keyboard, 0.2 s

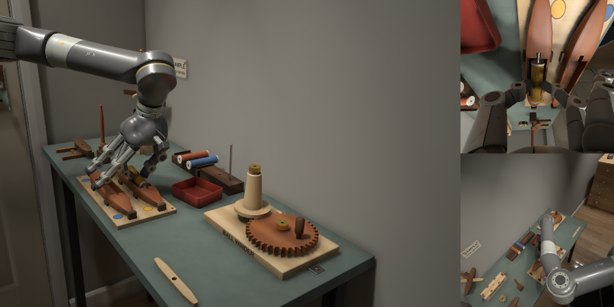R -229 391 936, -24 95 20, -79 -7 -60, 15, tips 0 -22 176, 30 114 166, 0 17 178, -30 114 166. Camera 454, 1 34 94, 100 -3 0

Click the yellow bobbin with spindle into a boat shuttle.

> x15
